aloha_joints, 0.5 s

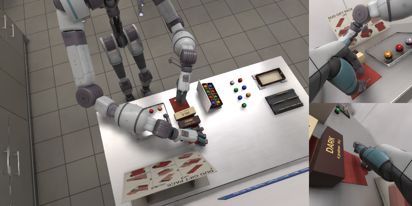R joints 54 18 -54 73 56 -41 -26, 817 72 -11, 29 13 -95, 50 83 27, 0, tips 83 118 98, 33 100 129, 7 105 138. L joints 5 23 -8 124 39 -59 -2, 546 131 28, 21 -32 -92, -86 38 -33, 19, tips 21 -38 153, 30 -78 154, 6 -78 154. Torso joints 564. Camera 1008 -185 1218, -38 13 -91, 45 89 -6
[0.080, 0.409, -0.132, 2.161, 0.687, -1.037, -0.030, 0.16, 0.021, -0.038, 0.153, 0.030, -0.078, 0.154, 0.006, -0.078, 0.154, 0.949, 0.308, -0.935, 1.266, 0.982, -0.711, -0.455, 0.00, 0.083, 0.118, 0.098, 0.033, 0.100, 0.129, 0.007, 0.105, 0.138, 0.564]

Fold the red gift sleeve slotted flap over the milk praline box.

[0.075, 0.406, -0.134, 2.147, 0.691, -1.020, -0.042, 0.28, 0.019, -0.024, 0.155, 0.030, -0.079, 0.155, 0.006, -0.079, 0.154, 0.940, 0.315, -0.935, 1.295, 0.962, -0.719, -0.431, 0.00, 0.083, 0.118, 0.098, 0.033, 0.101, 0.130, 0.007, 0.105, 0.137, 0.564]
